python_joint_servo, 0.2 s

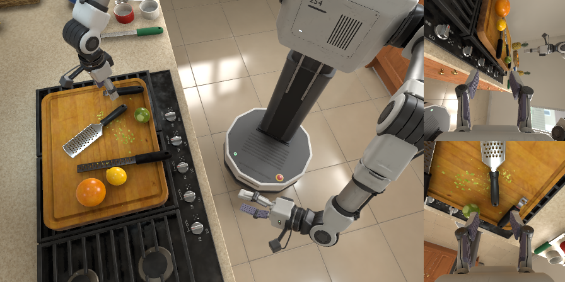R joints 132 35 79 -29 -51 5, 581 -516 230, 1 0 -100, -23 -97 0, 56. L joints 105 -2 72 87 -70 -70, 665 23 188, 11 -94 -32, -23 -34 91, 56. Torso joints 845. Camera 901 12 990, -40 -18 -90, -50 86 4
right.servo_j([2.308, 0.609, 1.382, -0.513, -0.889, 0.088])
right.gripper.move(0.056)
left.servo_j([1.827, -0.038, 1.249, 1.516, -1.225, -1.228])
left.gripper.move(0.056)
torso.move(0.845)

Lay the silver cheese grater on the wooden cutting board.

right.servo_j([2.304, 0.608, 1.376, -0.509, -0.895, 0.085])
left.servo_j([1.828, -0.038, 1.251, 1.517, -1.224, -1.230])
